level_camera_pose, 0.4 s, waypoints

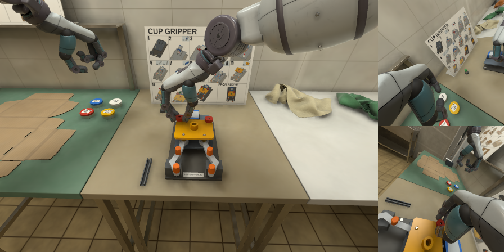R -28 299 457, 0 100 -1, -94 0 35, 15, tips 22 40 153, 34 76 154, 9 76 153. L -322 197 566, 0 100 0, -52 0 -85, 8, tips 24 -38 133, 26 -78 136, 8 -54 93. Base. Camera 392, 0 60 80, 100 0 0
R493575364500600499406500535015t500500500i500500500m500500500 L420549391500600500448500415008t500500500i500500500m500500500 B500500500

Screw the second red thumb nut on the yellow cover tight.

R493575364499600500419500559001t500519494i499490497m500492497 L420549391500600500448500415007
